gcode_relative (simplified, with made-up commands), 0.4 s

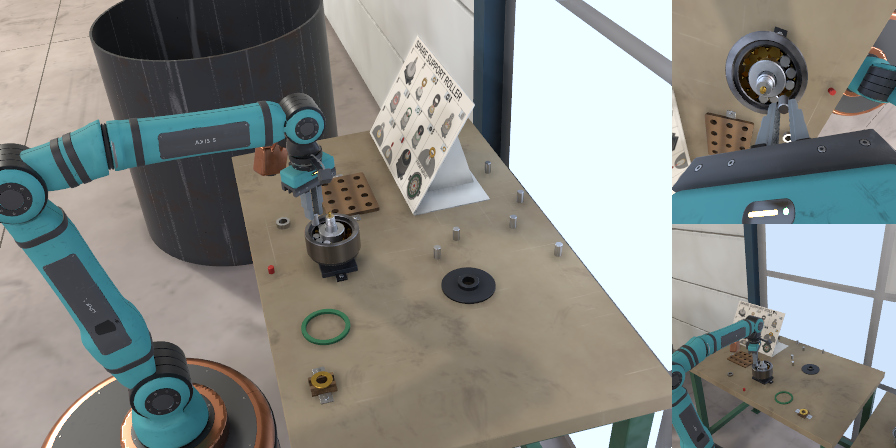R 474 53 133, 0 0 -100, -87 -50 0, 14. Base. Camera 344 -1288 1063, 11 80 -59, 98 -20 -10

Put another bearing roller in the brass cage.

G91 G1 X-0.7 Y-0.2 Z-7.9 A0.0 B0.0 C0.0 S0.5
